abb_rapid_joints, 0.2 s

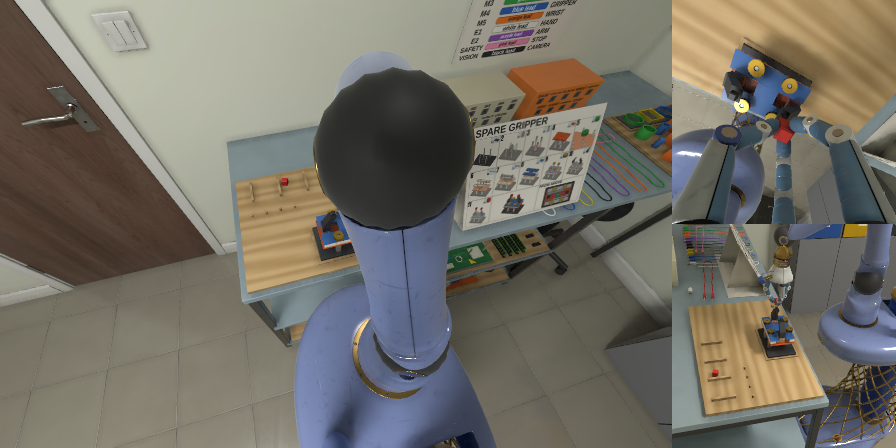R joints -66 14 -80 125 17 54 69, 394 -39 191, 1 0 -100, -4 -100 0, 15, tips 0 -15 146, 15 8 146, -13 7 146. Torso joints 518. Base. Head -15 57. Camera 7 133 728, 52 -14 -84, -27 -96 0
MoveAbsJ [-66.2,13.6,-80.0,124.5,17.0,53.6,68.7], vmax, fine, tool0;
g_MoveTo 15.0;
Set_thumb [0.0,-14.5,145.5];
Set_index [14.9,7.6,146.0];
Set_middle [-13.4,7.5,146.0];
Set_torso [517.5];
Set_base [0.0,0.0,0.0];
Set_head [-15.4,57.2];

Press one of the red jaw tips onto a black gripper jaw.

MoveAbsJ [-63.1,16.8,-77.2,122.9,18.3,56.1,68.5], vmax, fine, tool0;
g_MoveTo 0.2;
Set_thumb [0.0,-2.0,138.8];
Set_index [-5.1,-0.4,134.9];
Set_middle [5.4,-1.7,134.3];
